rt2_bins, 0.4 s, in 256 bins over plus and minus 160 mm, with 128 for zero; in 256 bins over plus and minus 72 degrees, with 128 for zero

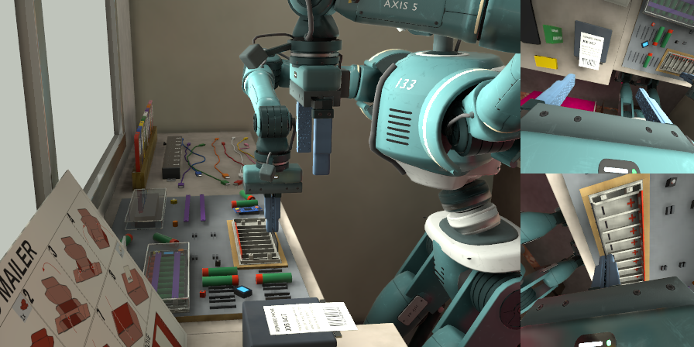R 370 38 55, 0 0 -100, 100 0 0, 1. L 360 381 285, 0 0 -100, 0 -100 0, 110. Base. Camera 517 1170 485, -10 -96 -27, -99 11 0

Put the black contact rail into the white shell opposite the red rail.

0 128 127 120 128 128 128 255 128 128 128 128 128 128 0 128 128 128
